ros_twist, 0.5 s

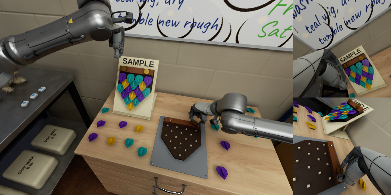R 595 -197 45, -2 -1 -100, 78 63 -2, 9, tips 16 33 134, 17 70 135, 7 48 69, -11 46 61. L 654 161 362, 0 0 -100, -100 0 0, 5, tips 17 -35 122, 19 -66 124, 7 -47 80, -11 -44 71. Base. Camera 138 6 635, 72 7 -69, 9 -100 0

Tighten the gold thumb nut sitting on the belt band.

right_twist: {linear: {x: 0.003, y: -0.002, z: 0.002}, angular: {x: -0.01, y: -0.01, z: -2.03}}
right_gripper: {position: 0.000}
right_thumb: {thumb_x: 0.000, thumb_y: 0.000, thumb_z: 0.000}
right_index: {index_x: -0.001, index_y: 0.005, index_z: 0.002}
right_middle: {middle_x: 0.000, middle_y: 0.000, middle_z: 0.000}
right_ring: {ring_x: 0.000, ring_y: 0.000, ring_z: 0.000}
left_twist: {linear: {x: 0.000, y: 0.001, z: 0.000}, angular: {x: 0.00, y: 0.00, z: 0.00}}
left_gripper: {position: 0.005}
left_thumb: {thumb_x: 0.000, thumb_y: 0.000, thumb_z: 0.000}
left_index: {index_x: 0.000, index_y: 0.000, index_z: 0.000}
left_middle: {middle_x: 0.000, middle_y: 0.000, middle_z: 0.000}
left_ring: {ring_x: 0.000, ring_y: 0.000, ring_z: 0.000}
cmd_vel: {linear: {x: 0.000, y: 0.000}, angular: {z: 0.000}}
